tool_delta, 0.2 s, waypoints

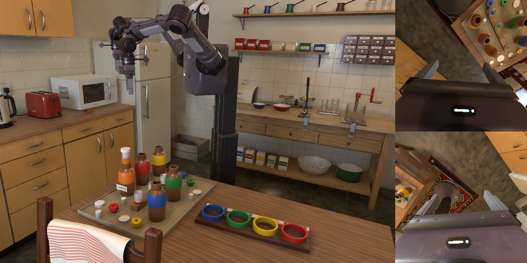R -496 152 1778, 0 100 0, -33 0 94, 110. L -325 212 1349, 0 100 0, 32 0 -95, 110. Base. Camera 646, 1 29 96, 100 -3 0

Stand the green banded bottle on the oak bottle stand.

R500499499500500500500 L508518512500503516460 B500500500
